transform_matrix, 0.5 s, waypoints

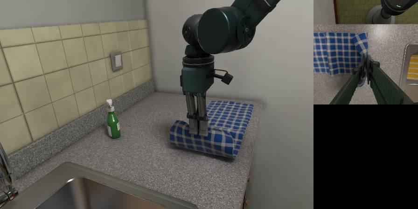R 541 -29 117, 1 -2 -100, -44 90 -2, 6. Camera 89 419 454, 78 -50 -36, -56 -82 -8
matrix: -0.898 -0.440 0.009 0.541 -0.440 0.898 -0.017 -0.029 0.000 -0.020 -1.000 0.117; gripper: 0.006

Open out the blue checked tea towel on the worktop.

matrix: -0.898 -0.441 0.001 0.512 -0.441 0.898 0.001 0.030 -0.001 0.001 -1.000 0.049; gripper: 0.000
